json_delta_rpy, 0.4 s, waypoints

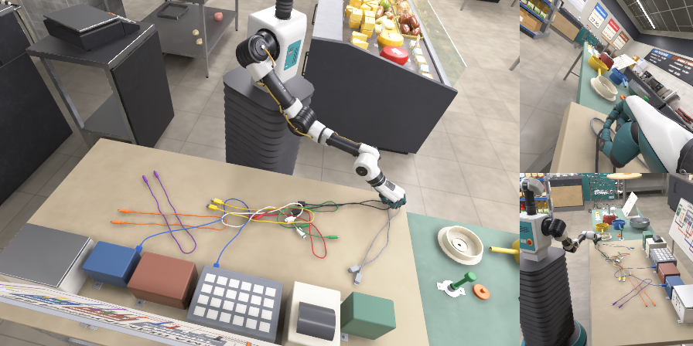R 718 -80 14, 34 4 -94, 92 16 34, 0, tips 17 38 107, 19 52 109, 6 45 63, -10 43 56, -22 41 51. Base. Camera 698 -947 910, -40 52 -75, 74 66 7

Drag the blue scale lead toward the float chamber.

{"arm": {"position": {"x": -0.8, "y": -2.6, "z": -11.8}, "rotation": {"roll": -1.8, "pitch": 4.0, "yaw": -0.2}, "thumb": {"thumb_x": 0.7, "thumb_y": 7.8, "thumb_z": -4.1}, "index": {"index_x": 2.0, "index_y": -7.2, "index_z": -5.4}, "middle": {"middle_x": 0.0, "middle_y": 0.1, "middle_z": 0.0}, "ring": {"ring_x": -0.1, "ring_y": 0.2, "ring_z": -0.1}, "little": {"little_x": 0.5, "little_y": -0.4, "little_z": 0.6}}, "base": {"forward": 0.0, "left": 0.3, "turn_left": 0.0}}
